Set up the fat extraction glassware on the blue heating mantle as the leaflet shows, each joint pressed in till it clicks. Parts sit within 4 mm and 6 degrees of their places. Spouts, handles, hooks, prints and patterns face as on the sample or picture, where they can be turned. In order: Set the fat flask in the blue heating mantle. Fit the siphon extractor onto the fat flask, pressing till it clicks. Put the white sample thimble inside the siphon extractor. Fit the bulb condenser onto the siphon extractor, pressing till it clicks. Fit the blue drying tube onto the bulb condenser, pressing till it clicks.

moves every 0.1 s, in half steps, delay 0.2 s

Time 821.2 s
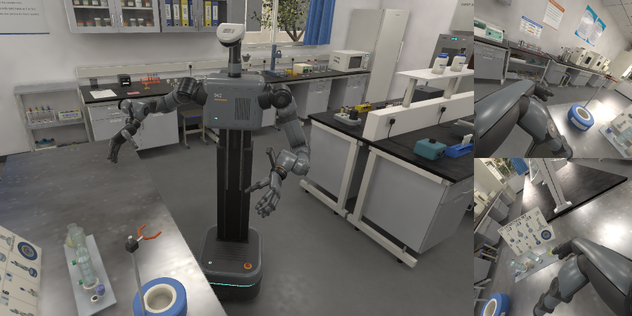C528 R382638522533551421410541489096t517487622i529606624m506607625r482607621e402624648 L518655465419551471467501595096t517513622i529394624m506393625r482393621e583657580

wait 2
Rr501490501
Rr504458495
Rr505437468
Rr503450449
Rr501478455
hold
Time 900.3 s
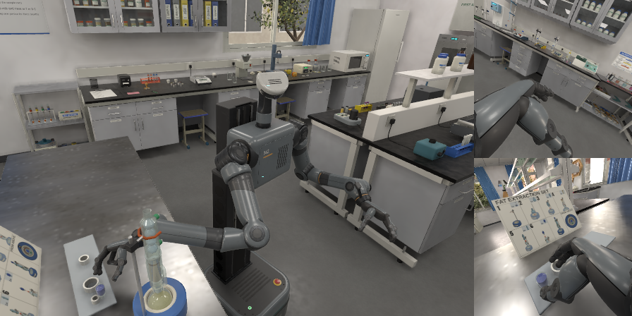C528 R396703418477569431405500532051t517513624i527581625m506580624r487540567e518673438 L642693468469551420407501536096t517513622i529394623m506393625r482393621e597695592

R492522477t500505500i500498500m500498500
R494516486t501514498i499493499m500494499r500500498
R498508492t500502500i500498500m500499500r500500499
R499502497t501509498i500494499m500494499r500500499
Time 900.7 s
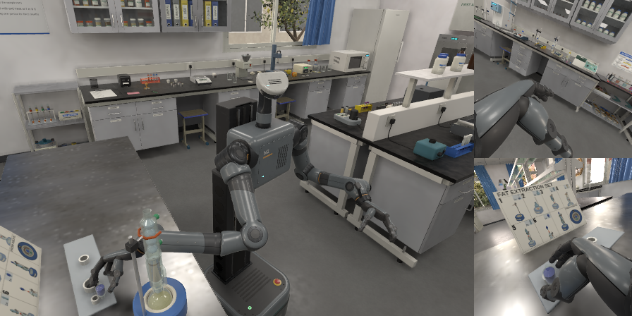C528 R394709412476569432405499532045t517517624i526578625m506578624r487540567e516673438 L641693468469551420407501536096t517513622i529394623m506393625r482393621e597695592

Rt500495500i500501500m500501500r500500501
Rt500499500i500498500m500499500
Rt499501501i500496500m500496501
Rt500503501m500496501
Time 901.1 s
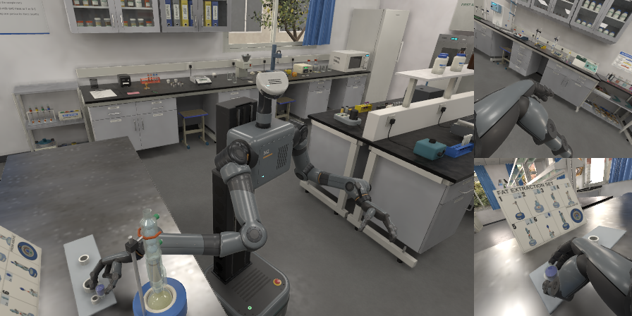C528 R394710412476569432405499532036t517522623i526574624m506575624r487540566e516673438 L641693468469551420407501536096t517513622i529394623m506393625r482393621e597695592

Rt500503500i500496500m500496500
Rt500504500i500496500m500495500
Rt500504500i500496500m500495500
Ri500496500m500495500
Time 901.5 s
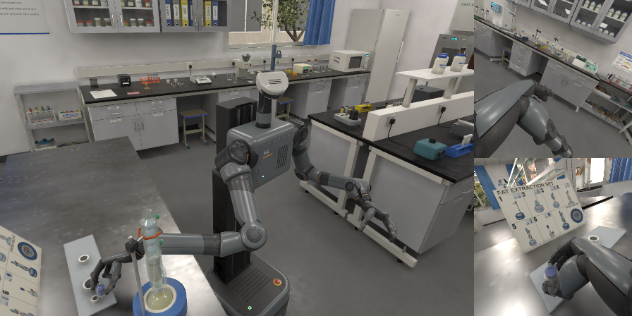C528 R394710412476569432405499532028t517525623i526569624m506570625r487540567e516673438 L641693468469551420407501536096t517513622i529394623m506393625r482393621e597695592

Rt500499500i500496500m500499500
Rt500506499i500498500m500497499
Rt502521494i499493498m500491496r500500498
Rt504533487i499487495m500485493r500500497
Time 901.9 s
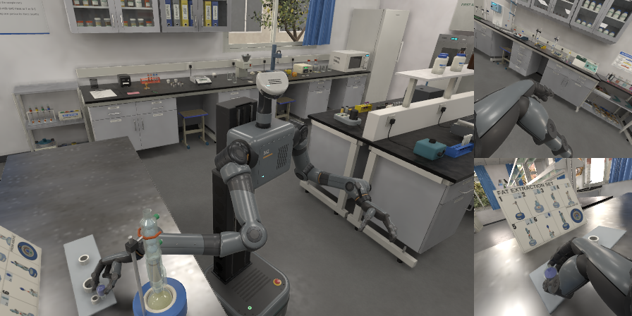C528 R394709412476569432405499532025t517525624i525566625m506567625r487540567e516673438 L641693468469551420407501536096t517513622i529394623m506393625r482393621e597695592

Rt504534486i499484494m500483493
Rt504533486i499483494m500482492r500500497
Rr500500497
Rr500500497
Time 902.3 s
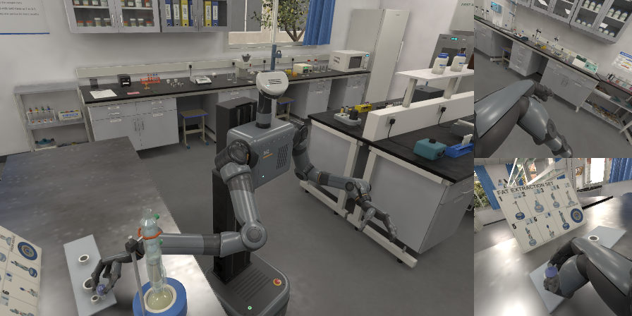C528 R394710412476569432405499532020t517529623i525566624m506566624r487540563e516673438 L641693468469551420407501536096t517513622i529394623m506393625r482393621e597695592

Rr500500497
hold
R500496500r500501497
R500474500
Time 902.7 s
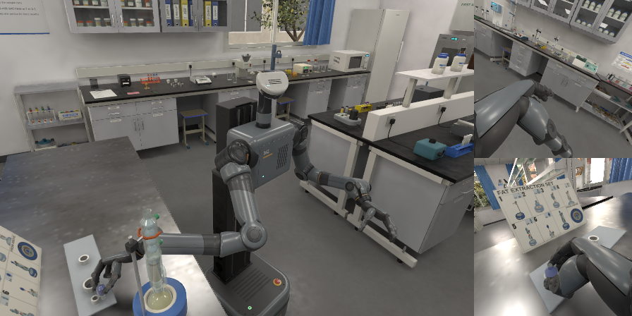C528 R394710412476569432405499532020t517529623i525566624m506566624r487540560e516673438 L641693468469551420407501536096t517513622i529394623m506393625r482393621e597695592

R500450500
R504426502r500501499
R505408503
R512402507500502500500
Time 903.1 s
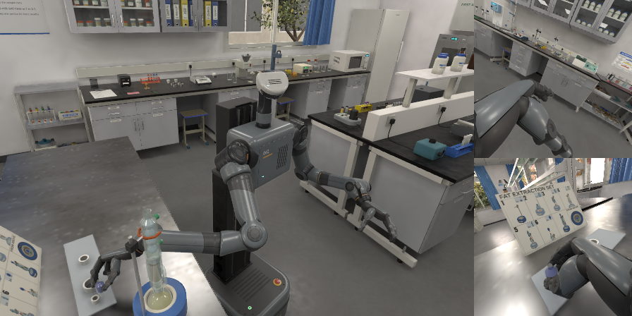C528 R394699412476569432405499532020t517529623i525566624m506566624r487541557e517669435 L641693468469551420407501536096t517513622i529394623m506393625r482393621e597695592

R520400509
R527400510500504500500
R527402510
R527402510498504499500
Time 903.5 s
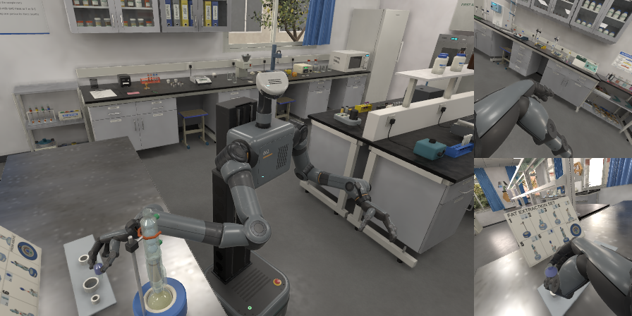C528 R397680413475569432406499533020t517529623i525566624m506566624r487542557e520660430 L641693468469551420407501536096t517513622i529394623m506393625r482393621e597695592

R528402511498504499500
R530404512500504500500
R533404515500504500500
R535406519500504500500
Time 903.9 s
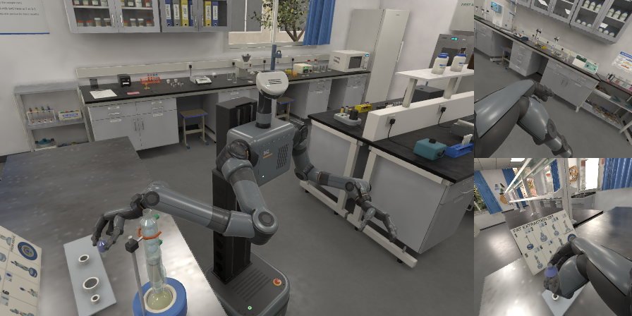C528 R404658415473569433407499537020t517529623i525566624m506566624r487542557e523650427 L641693468469551420407501536096t517513622i529394623m506393625r482393621e597695592

R538408523
R543412525500502500500
R548416530500504500500
R552422535500504500500
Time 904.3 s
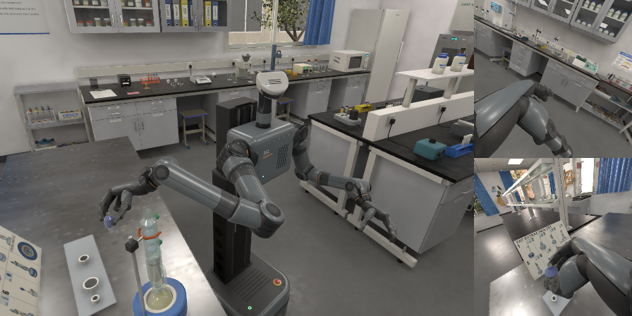C528 R412637420471569434408499540020t517529623i525566624m506566624r487542557e526642426 L641693468469551420407501536096t517513622i529394623m506393625r482393621e597695592

R556426539500504500500
R561430542
R564434537500502500500
R568436518500504500500
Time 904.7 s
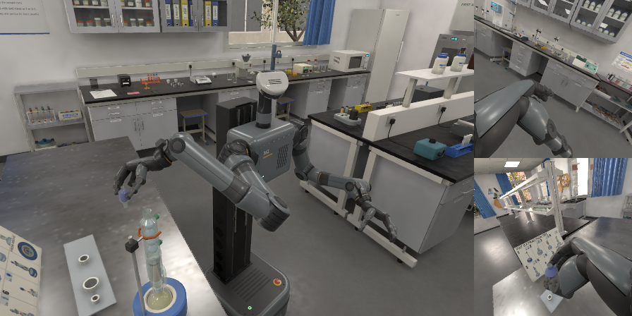C528 R425618429468569435410499543020t517529623i525566624m506566624r487542557e530636427 L641693468469551420407501536096t517513622i529394623m506393625r482393621e597695592

R566436490500504500500e519504510
R557444453500504500500
R541458422
R529472404500502500500
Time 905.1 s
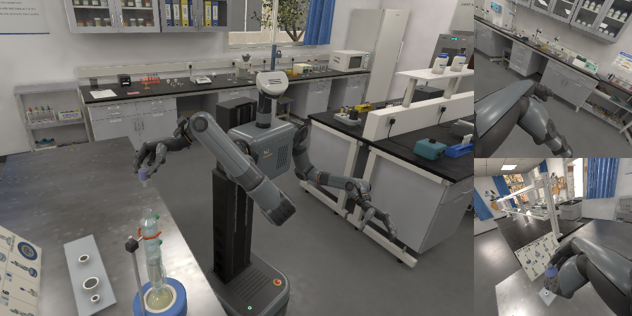C528 R439604428466569436412500547020t517529623i525566624m506566624r487542557e534636429 L642693468469551420407501536096t517513622i529394623m506393625r482393621e597695592

R520482399500502500500
R515496408
R514506423500500500500
R509518448
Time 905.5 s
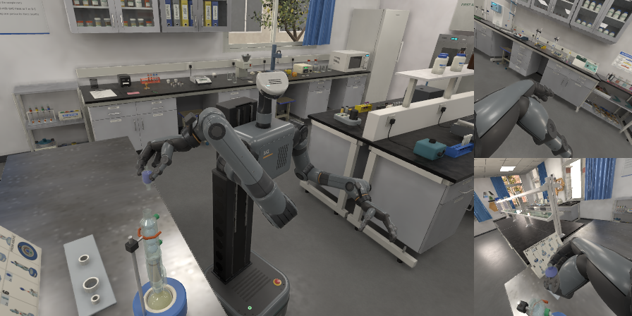C528 R445600407465569437412499548020t517529623i525566624m506566624r487542557e535639430 L641693468469551420407501536096t517513622i529394623m506393625r482393621e597695592

R506526472
R502520488
hold
hold
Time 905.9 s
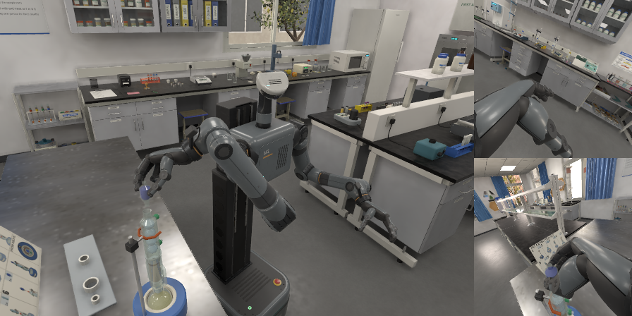C528 R446604400464569437413499548020t517529623i525566624m506566624r487542557e535644431 L641693468469551420407501536096t517513622i529394623m506393625r482393621e597695592

hold
R498502499506500501500
R497506496510500503500
R497510496508500502500t503532487i499482494m500482493r500501500
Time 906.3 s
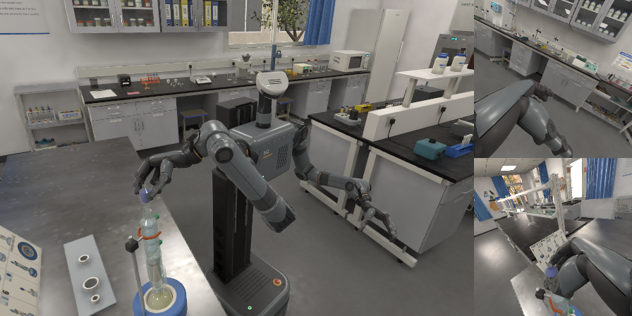C528 R446605400464570438412498548020t517529623i525566624m506566624r487542557e535644431 L642693468469551420407501536096t517513622i529394623m506393625r482393621e597695592

R500512500
R501514503
R499518502
R500520500
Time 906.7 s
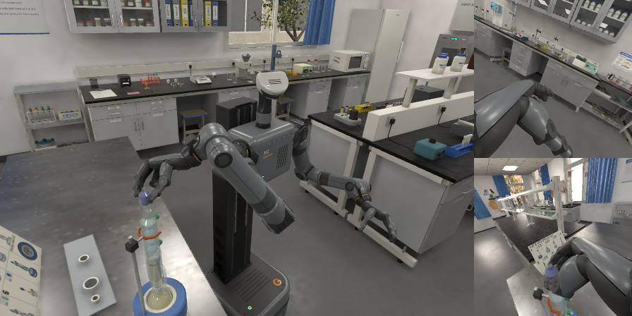C528 R446607399464572441412495548020t516529623i525566624m506566625r486543557e535646432 L641693468469551420407501536096t517513622i529394623m506393625r482393621e597695592

R500518500
R500510500
hold
hold
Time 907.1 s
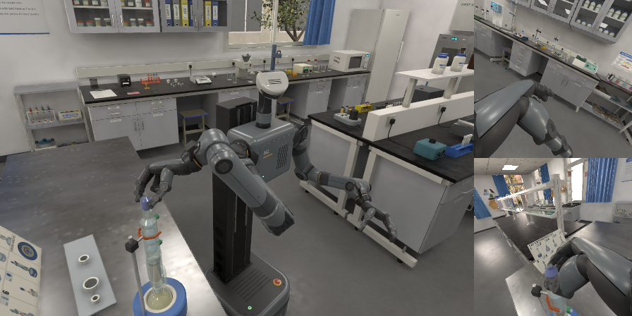C528 R446611399463572440412495548020t516529623i525566624m506566625r486543557e535649433 L641693468469551420407501536096t517513622i529394623m506393625r482393621e597695592

hold
R500508500
R500516500
R500522500
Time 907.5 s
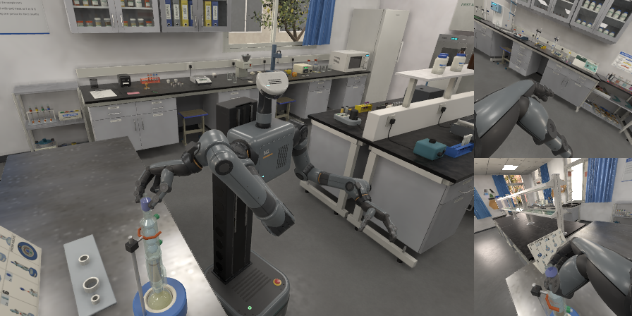C528 R446611400463571440412495548020t517529623i525566624m506566625r486543557e535649433 L641693468469551420407501536096t517513622i529394623m506393625r482393621e597695592

R497526496
R497528494t503533486i499483494
R496530491
R495530488
